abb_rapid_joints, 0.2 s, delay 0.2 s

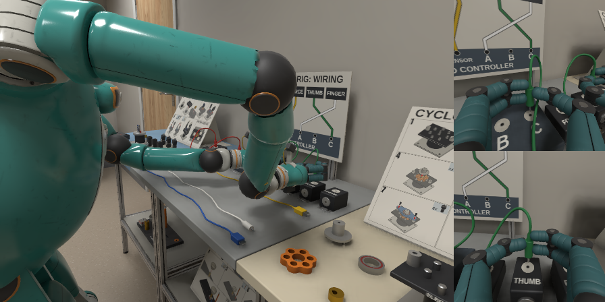R joints 82 50 -115 89 148 72 48, 660 -245 889, 100 1 0, 1 -99 10, 5, tips 0 -12 128, 12 9 130, -12 10 130. L joints 46 -5 -30 61 105 21 -5, 660 -110 889, 93 -36 1, -35 -93 -7, 5, tips 0 12 129, 12 -9 130, -12 -10 130. Torso joints 470. Base. Camera 26 -729 1126, 54 80 -25, 83 -56 1
T_ROB_R: MoveAbsJ [81.9,50.5,-115.0,89.2,148.2,72.2,47.7], vmax, fine, tool0;
T_ROB_R: g_MoveTo 5.1;
T_ROB_R: Set_thumb [0.0,-12.5,128.4];
T_ROB_R: Set_index [11.5,9.1,129.7];
T_ROB_R: Set_middle [-11.5,10.4,129.8];
T_ROB_L: MoveAbsJ [46.2,-4.9,-30.2,61.1,104.9,21.0,-4.9], vmax, fine, tool0;
T_ROB_L: g_MoveTo 4.8;
T_ROB_L: Set_thumb [0.0,12.2,128.5];
T_ROB_L: Set_index [11.5,-8.9,129.9];
T_ROB_L: Set_middle [-11.5,-10.4,129.7];
Set_torso [470.5];
Set_base [0.0,0.0,0.0];

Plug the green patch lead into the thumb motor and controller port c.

T_ROB_R: MoveAbsJ [81.2,50.0,-114.8,88.5,147.8,72.3,47.9], vmax, fine, tool0;
T_ROB_R: g_MoveTo 0.0;
T_ROB_R: Set_thumb [0.0,-1.6,121.5];
T_ROB_R: Set_index [11.5,0.0,124.8];
T_ROB_R: Set_middle [-11.5,0.6,124.6];
T_ROB_L: MoveAbsJ [46.2,-5.0,-30.2,60.3,103.2,20.9,-2.6], vmax, fine, tool0;
T_ROB_L: g_MoveTo 0.0;
T_ROB_L: Set_thumb [0.0,1.6,121.4];
T_ROB_L: Set_index [11.5,-0.1,124.7];
T_ROB_L: Set_middle [-11.5,-1.4,124.7];
